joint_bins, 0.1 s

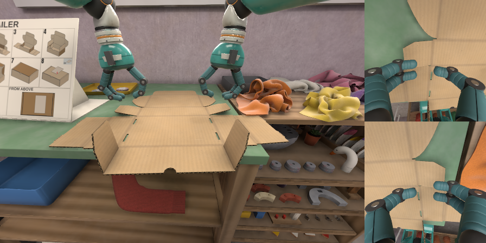R joints 93 36 -71 57 -88 84 -52, 604 -111 903, -2 11 -99, 2 -99 -11, 29, tips 0 -24 130, 12 22 131, -12 22 131. L joints 101 46 -94 65 -70 71 -54, 599 164 901, 0 -11 -99, 1 -99 11, 29, tips 0 24 130, 12 -22 131, -12 -23 130. Torso joints 464. Base. Head 0 29. Camera 198 0 1040, 88 0 -48, 0 -100 0

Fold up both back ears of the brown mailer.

122 131 131 125 131 124 120 60 128 128 128 128 128 128 128 128 128 121 132 131 126 131 124 119 60 128 128 128 128 128 128 128 128 128 128 128 128 128 128 128
